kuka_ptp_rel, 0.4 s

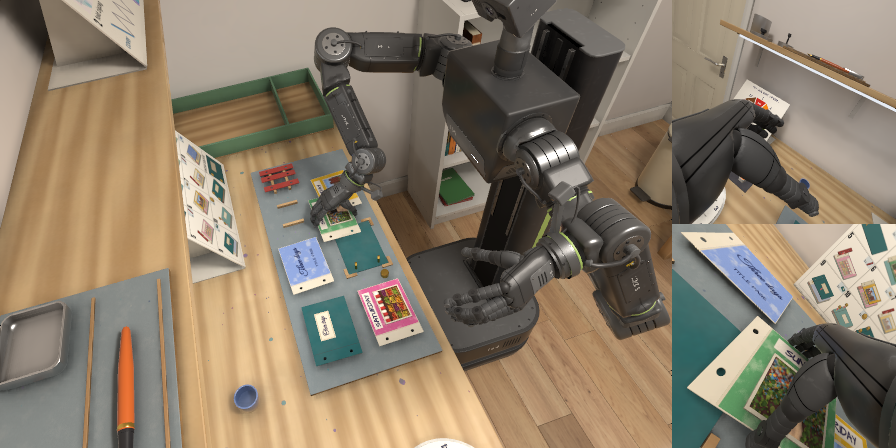R joints 102 19 -128 120 40 -70 117, 462 -39 20, 6 -4 -100, 100 4 5, 81, tips 13 -19 99, 18 95 101, 3 94 103, -10 95 100, -24 87 86. L joints -10 65 69 123 79 -78 81, 397 455 410, 72 -56 -41, -64 -76 -8, 81, tips 13 10 103, 18 -89 104, 3 -90 105, -11 -90 102, -24 -88 86. Torso joints 636. Base. Camera 626 745 946, -13 -63 -76, -95 29 -7

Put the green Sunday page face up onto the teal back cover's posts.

R: PTP_REL {A1 0.90, A2 0.54, A3 0.58, A4 0.79, A5 0.94, A6 -0.27, A7 -0.58}
